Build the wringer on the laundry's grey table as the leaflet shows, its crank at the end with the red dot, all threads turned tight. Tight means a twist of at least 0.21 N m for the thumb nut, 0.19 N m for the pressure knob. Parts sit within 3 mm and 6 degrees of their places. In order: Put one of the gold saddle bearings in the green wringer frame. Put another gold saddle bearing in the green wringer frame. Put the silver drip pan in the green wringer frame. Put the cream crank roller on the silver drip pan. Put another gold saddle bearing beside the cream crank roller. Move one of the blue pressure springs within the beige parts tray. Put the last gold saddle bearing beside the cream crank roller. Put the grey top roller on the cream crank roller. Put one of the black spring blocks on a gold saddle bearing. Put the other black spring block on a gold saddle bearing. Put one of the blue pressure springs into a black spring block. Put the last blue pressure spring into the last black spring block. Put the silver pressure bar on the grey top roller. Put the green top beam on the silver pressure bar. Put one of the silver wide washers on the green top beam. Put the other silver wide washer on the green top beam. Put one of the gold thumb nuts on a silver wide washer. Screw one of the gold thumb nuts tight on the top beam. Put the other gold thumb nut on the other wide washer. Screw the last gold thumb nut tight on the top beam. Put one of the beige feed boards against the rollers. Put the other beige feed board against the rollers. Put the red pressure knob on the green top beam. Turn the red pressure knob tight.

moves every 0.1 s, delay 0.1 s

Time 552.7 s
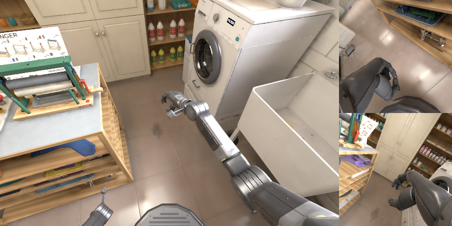C551 R497644380462587531464456582033t515523625i524570626m506571626r490540566l479539560e562621278 L414752271524597506596476514000t517461606i520449607m507456568r490459561l478460555e430632231 E500550

L502502487
L501500494499499500500
hold
hold
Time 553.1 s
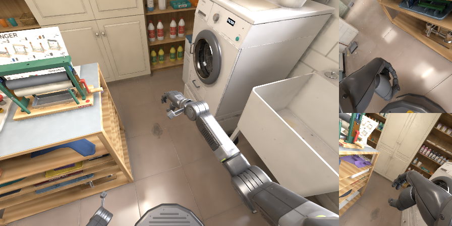C551 R497644380462587531464456582033t515523625i524570626m506571626r490540566l479539560e562621278 L414753267524597504595476517000t517461606i520449607m507456568r490459561l478460555e431633230 E500550

hold
R501501500 L500501500
R501504500e500505499 L500504500e503505501
R501509500e500509500 L501508500e505509499
R500513500e500515500 L501512500e504515497
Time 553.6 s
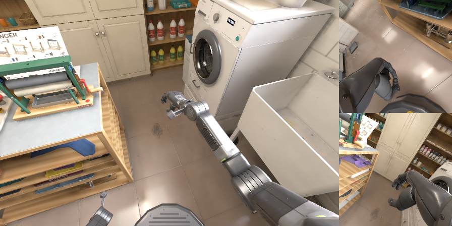C551 R497644380462587531464456582033t515523625i524570626m506571626r490540566l479539560e562621278 L414754267524597504596476517000t517461606i520449607m507456568r490459561l478460555e432632231 E500550

R500516500e501518501 L500515499e503518498
R501520500e501522500 L500519499e504521499
R501524500e501524500 L501524499e505523503
R501528500e501526500 L501527500e505524508
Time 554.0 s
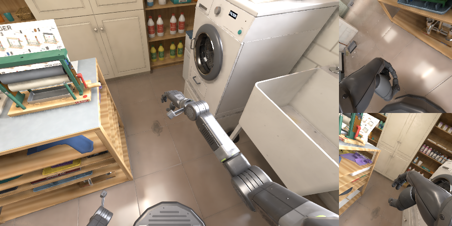C551 R497644378462587531464456582033t515523625i524570626m506571626r490540566l479539560e562620276 L414753265524597504595476517000t517461606i520449607m507456568r490459561l478460555e433632229 E500550

R500528500e501526501 L500526500e503524507
R501525501e501526501 L500523499499500500500e502524501
R500522501e501526501 L500522499e502524499
R501523500e501527501 L500522499e502524499
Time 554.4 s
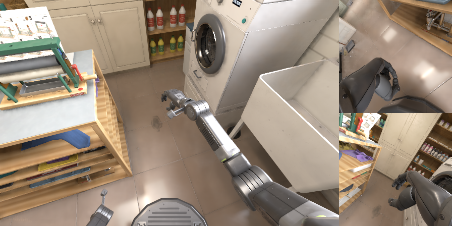C553 R497646375462587531464456582033t515523625i524570626m506571626r490540566l479539560e562621274 L414754262524597504595476517000t517461606i520449607m507456568r490459561l478460555e435631228 E500550

R500523500e501526501 L501523500e502524500
R501522500e501527501 L500521500e502524497
R501523500499500500500e501527501 L500522499e502524498
R501522500e500527501 L500521499e502523497
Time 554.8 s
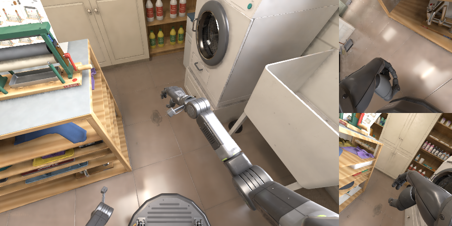C555 R497645371462587530464456582033t515523625i524570626m506571626r490540566l479539560e563621270 L414753258524597503595476517000t517461606i520449607m507456568r490459561l478460555e436631223 E500550

R500524500e500527501 L500523500e502524501
R500523501e501528501 L500522500e502524499
R500523500e501528502 L500521500e502524497
R501523500e501529501 L501522499e502524498
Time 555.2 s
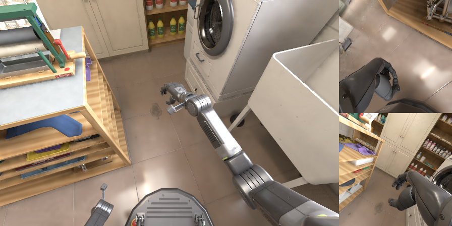C557 R497644366462588530464456582033t515523625i524570626m506571626r490540566l479539560e563622265 L414752253524597503595476517000t517461606i520449607m507456568r490459561l478460555e436630218 E500550

R501523500e501529501 L501522498e503524499
R501523500e501529501 L501522499e503524500
R500522500e501528502 L500521499499500500500e503523498
R500522500e501529502 L500521500e502524498
